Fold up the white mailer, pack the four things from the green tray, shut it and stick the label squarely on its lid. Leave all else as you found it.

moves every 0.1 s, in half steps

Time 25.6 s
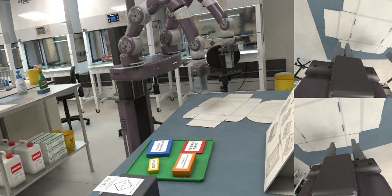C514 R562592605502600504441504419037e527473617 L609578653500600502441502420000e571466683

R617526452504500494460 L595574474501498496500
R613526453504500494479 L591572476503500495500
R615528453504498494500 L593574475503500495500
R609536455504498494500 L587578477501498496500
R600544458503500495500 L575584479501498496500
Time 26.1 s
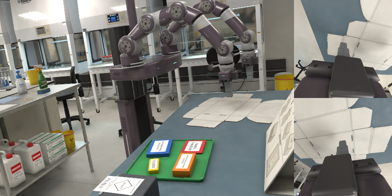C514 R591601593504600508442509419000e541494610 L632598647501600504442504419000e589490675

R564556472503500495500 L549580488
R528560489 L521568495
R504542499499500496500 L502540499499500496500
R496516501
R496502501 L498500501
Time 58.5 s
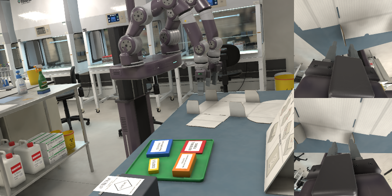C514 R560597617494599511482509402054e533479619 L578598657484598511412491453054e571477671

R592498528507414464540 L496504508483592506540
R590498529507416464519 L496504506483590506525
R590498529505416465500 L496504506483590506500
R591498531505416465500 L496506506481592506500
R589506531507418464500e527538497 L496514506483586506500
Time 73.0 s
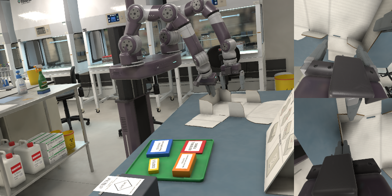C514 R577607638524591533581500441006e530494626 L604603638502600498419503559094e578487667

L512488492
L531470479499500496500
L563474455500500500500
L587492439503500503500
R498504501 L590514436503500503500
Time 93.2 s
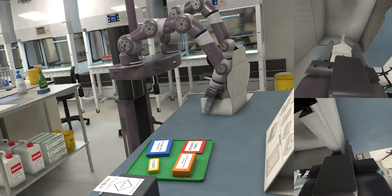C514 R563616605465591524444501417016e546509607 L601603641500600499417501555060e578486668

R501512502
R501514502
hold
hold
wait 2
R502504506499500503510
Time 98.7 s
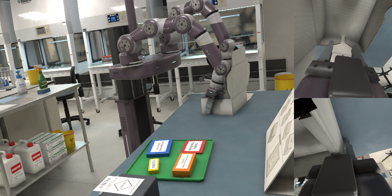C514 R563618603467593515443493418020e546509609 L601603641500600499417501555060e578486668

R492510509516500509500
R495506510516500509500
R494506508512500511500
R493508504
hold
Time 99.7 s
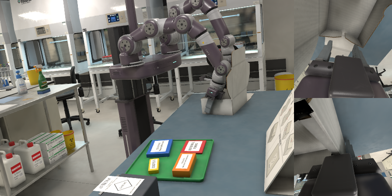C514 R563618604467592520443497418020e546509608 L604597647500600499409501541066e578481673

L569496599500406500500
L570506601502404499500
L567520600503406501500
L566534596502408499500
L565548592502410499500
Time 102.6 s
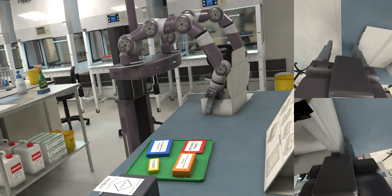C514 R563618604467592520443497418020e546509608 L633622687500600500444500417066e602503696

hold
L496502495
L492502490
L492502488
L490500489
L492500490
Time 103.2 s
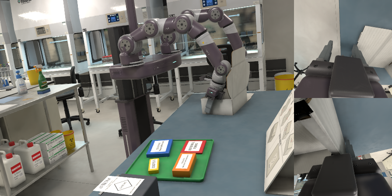C514 R563618604467592520443497418020e546509607 L632622686500600500444500417063e602503695

L492500490
L493492492
L493484492
L492472490
L489466487
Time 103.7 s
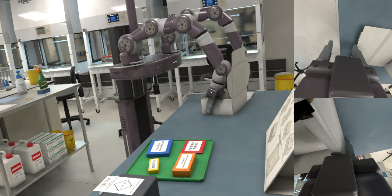C514 R563618604467592521443498418020e546509607 L632619685501600501444501417064e601500695

L485460482
L484458478
L480458473
L480466473
L494490496
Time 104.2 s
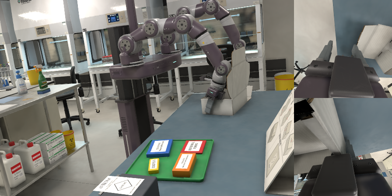C514 R563618604467592521443498418020e546509607 L629609681501600501444501417064e596491693

L514514523
L520538533
L517548526
L510550516
L504542507
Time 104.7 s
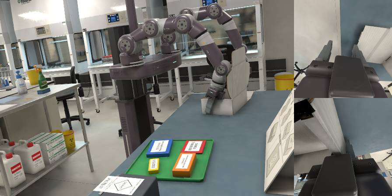C514 R563618604467592520443497418020e546509607 L633618686500600500444500417066e601499696

L499526503
L498510501
hold
hold
hold
hold
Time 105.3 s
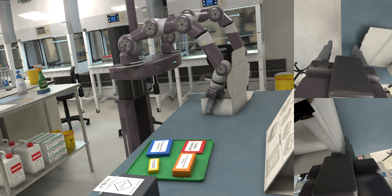C514 R563618604467592520443497418020e546509607 L633621687500600500444500417066e602502696

L492498490495500504500
L487496479488500508500
L481482475475500519500
L477466470463500527500
L469456458455500530500
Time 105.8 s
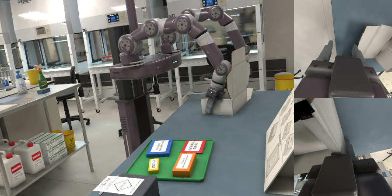C514 R563618604467592521443498418020e546509607 L630616682486597480446476419064e603501700

L463450447455500530500
L458444438463500523500
L458440438477500514500
L452440434488500508500
L451446430
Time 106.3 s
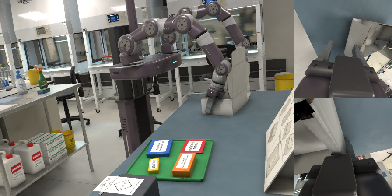C514 R563618604467592520443497418020e546509607 L620602666473587459451451428066e600494701

L448460427497500503500
L447472425
L447492425
L450508428
L459522440502502499500
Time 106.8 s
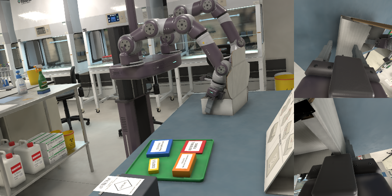C514 R563618604467592520443497418020e546509607 L607599647473587459452450428066e592489689

L466526450507502496500
L471522459512500492500
L475518464517500488500
L480520473524500483500
L488524483526500483500
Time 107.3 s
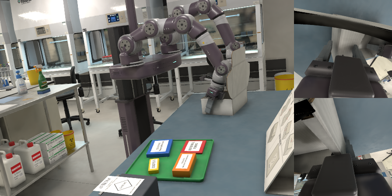C514 R563618604467592520443497418020e546509608 L600605638481594472448467422066e586489677

L495530491528500482500
L497536497530502482500
L497538509535502486500
L494538527543502496500
L482530542544502517500
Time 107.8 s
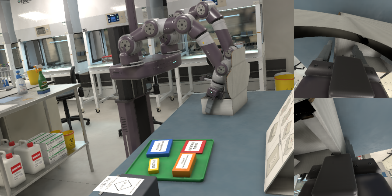C514 R563618604467592520443497418020e546509608 L599614641489599504444497417066e583494664

L470518548540502537500
L467510545533500542500
L474508536524500534500
L484506520513500521500
hold
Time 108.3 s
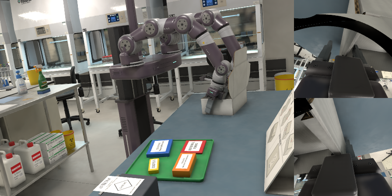C514 R563618604466592520443497418020e546509608 L593616649464590524444500417066e587506662

hold
hold
L500500506501500502460
L501500510501500502460
L501500510503500501460
L501500510503500501471
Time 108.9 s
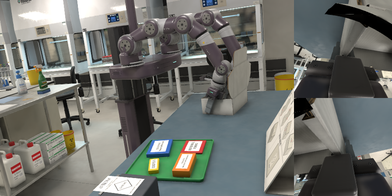C514 R564618604466592520444497417020e546509608 L594616649464590524444500417019e588506663

hold
hold
L499504503
L499508503
L499512503
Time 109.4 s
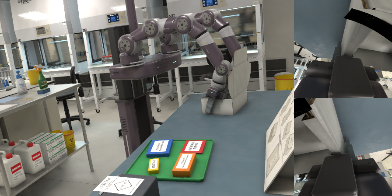C514 R564618604466592520444497417020e546509608 L594616650464590524444500417014e588507663

L499516503
L499518503
hold
hold
L499518503500500500508
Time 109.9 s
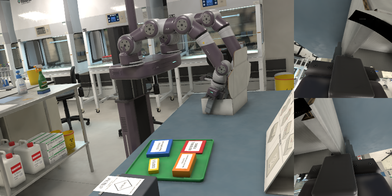C514 R564617604466592520444497417020e546510608 L594616650464590524444500417012e588507663

hold
L496516501
R491512505506500506500 L494518502
L494520500
L494524500
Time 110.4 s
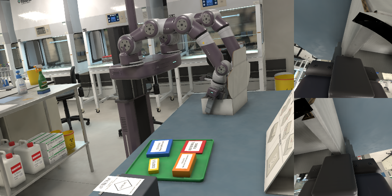C514 R564618604467592520444498417020e546510608 L594617650466591523444500417014e588507663

hold
hold
hold
L491518503
hold
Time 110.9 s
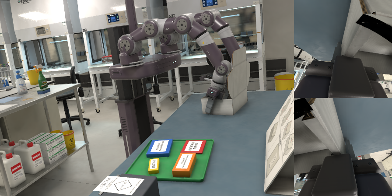C514 R564618604467592520444498417020e546510608 L594618650467592522443500418014e588507663

L492516503507498508510
L492516503505498509506
L492516503505498509500
hold
L493516504509500508500
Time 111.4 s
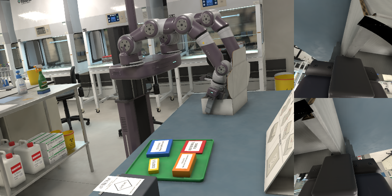C514 R564618604467592520444498417020e546510608 L594619649467592522444500417020e588507663

L494516506513500506500
L494516508515500506500
L495516510515500506500
L495518510515500506500
L494522508
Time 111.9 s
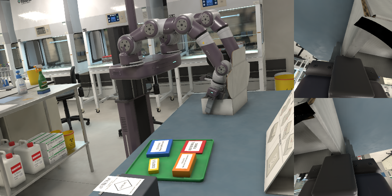C514 R564618604466592520444498417020e546510608 L595619650471592526444506417020e587507662

hold
L492522507
L491516505506500513500
L488508502501500516500
L488506502501500516500
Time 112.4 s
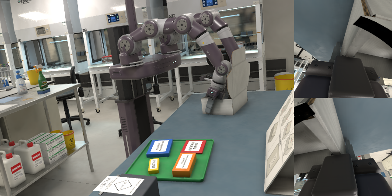C514 R564618604466592520444498417020e546510608 L595619650470592524445504417020e587507662

hold
L491508505506500511500
hold
L493510504
R491510503505500509491 L493512504504500507491
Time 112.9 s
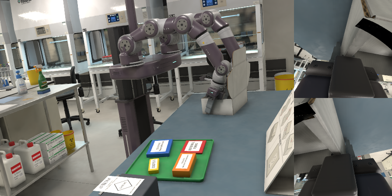C514 R564618604467592520444498417020e546509608 L594618650468591524444502417020e588507662

hold
hold
L492510503
R491496505505502509496 L492498503505500509500
R492470507506502506500 L490474501503500509496
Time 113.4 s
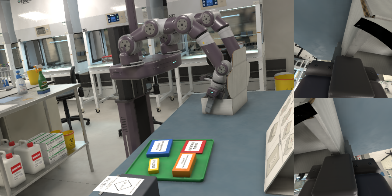C514 R563617604465591521444498417014e546509608 L594617650466591524443501418014e588507662

R480448511506504504500e495452497 L480452505503500508500e497490503
R461438517503506501500e495460497 L463438510501502502500e480440503
R443442526502508499500 L446440516500504500500
R437452527499508498500 L442450515498506501500
R454464520500506500500 L457464510498506501500
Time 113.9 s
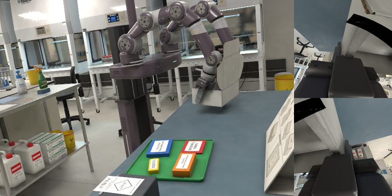C514 R552604608465591524441499419014e540494608 L584604653465590526441500419014e582493664

R480484509 L478482503
R497496503
hold
L497500499
R497498505 B500497501
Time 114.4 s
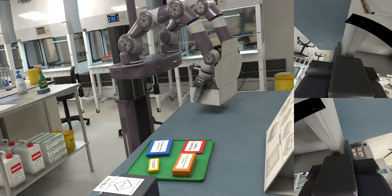C514 R550603609465590525441499419014e539491609 L583603653464590526440500420014e581491664

B500490504
B499480508
B499469511
B499458515
B499449519
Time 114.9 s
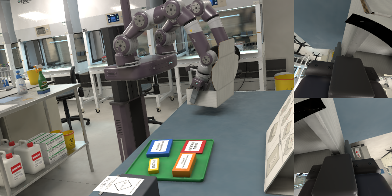C514 R544603600464590524444499417014e534491601 L576603645463590525443500418014e574491657

B499441522
B499435524
B499431525
B499431525
B499431525
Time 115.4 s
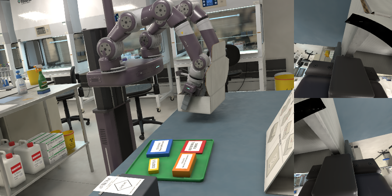C514 R531603576462590520451499413014e521491578 L558603625461590522451500413014e556491637

B499432525
B499435524
B499440522
B499447520
B499456517
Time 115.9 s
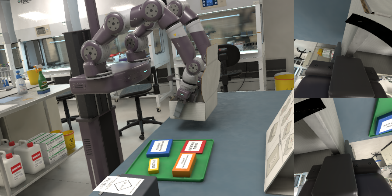C514 R521603554461590518458500409014e511491554 L544603605460590519458500409014e541491617

B499466513
B500477508
B500488504
hold
hold
